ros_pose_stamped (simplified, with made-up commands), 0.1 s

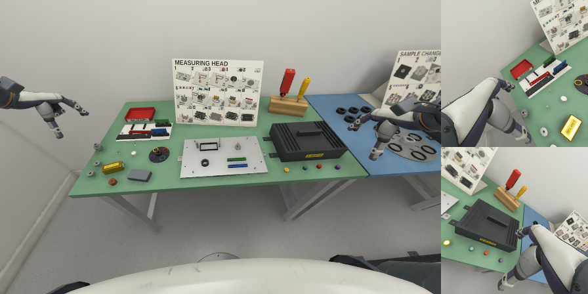R 395 -455 191, 0 0 -100, 98 -21 0, 96, tips 15 -12 123, 23 106 124, 6 106 125, -10 40 66, -21 39 60. L 560 470 184, -1 -10 -99, -99 13 0, 96, tips 15 12 123, 23 -106 124, 6 -106 125, -10 -40 66, -21 -39 60. Base. Head -5 49. Camera 128 -6 510, 65 -5 -76, -8 -100 0
right_pose: {position: {x: 0.3948, y: -0.4551, z: 0.1910}, orientation: {x: 0.777, y: 0.630, z: 0.000, w: 0.002}}
right_gripper: {position: 0.0960}
right_thumb: {thumb_x: 0.0151, thumb_y: -0.0123, thumb_z: 0.1230}
right_index: {index_x: 0.0233, index_y: 0.1056, index_z: 0.1243}
right_middle: {middle_x: 0.0061, middle_y: 0.1063, middle_z: 0.1253}
right_ring: {ring_x: -0.0097, ring_y: 0.0399, ring_z: 0.0663}
right_little: {little_x: -0.0215, little_y: 0.0391, little_z: 0.0599}
left_pose: {position: {x: 0.5599, y: 0.4700, z: 0.1837}, orientation: {x: 0.659, y: -0.751, z: 0.035, w: 0.039}}
left_gripper: {position: 0.0960}
left_thumb: {thumb_x: 0.0151, thumb_y: 0.0123, thumb_z: 0.1230}
left_index: {index_x: 0.0232, index_y: -0.1055, index_z: 0.1243}
left_middle: {middle_x: 0.0059, middle_y: -0.1062, middle_z: 0.1253}
left_ring: {ring_x: -0.0098, ring_y: -0.0399, ring_z: 0.0661}
left_little: {little_x: -0.0215, little_y: -0.0391, little_z: 0.0599}
base: {forward: 0.0000, left: 0.0000, turn_left: 0.000}
head: {pan: -0.080, tilt: 0.856}

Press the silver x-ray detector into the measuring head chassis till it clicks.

right_pose: {position: {x: 0.3947, y: -0.4550, z: 0.1905}, orientation: {x: 0.777, y: 0.630, z: 0.000, w: 0.002}}
right_thumb: {thumb_x: 0.0149, thumb_y: -0.0120, thumb_z: 0.1231}
right_index: {index_x: 0.0231, index_y: 0.1056, index_z: 0.1243}
right_middle: {middle_x: 0.0059, middle_y: 0.1063, middle_z: 0.1253}
right_ring: {ring_x: -0.0098, ring_y: 0.0399, ring_z: 0.0661}
right_little: {little_x: -0.0213, little_y: 0.0391, little_z: 0.0599}
left_pose: {position: {x: 0.5726, y: 0.4786, z: 0.1717}, orientation: {x: 0.659, y: -0.751, z: 0.023, w: 0.027}}
left_thumb: {thumb_x: 0.0150, thumb_y: 0.0120, thumb_z: 0.1231}
left_index: {index_x: 0.0231, index_y: -0.1057, index_z: 0.1242}
left_middle: {middle_x: 0.0060, middle_y: -0.1062, middle_z: 0.1253}
left_ring: {ring_x: -0.0098, ring_y: -0.0400, ring_z: 0.0659}
left_little: {little_x: -0.0213, little_y: -0.0391, little_z: 0.0599}
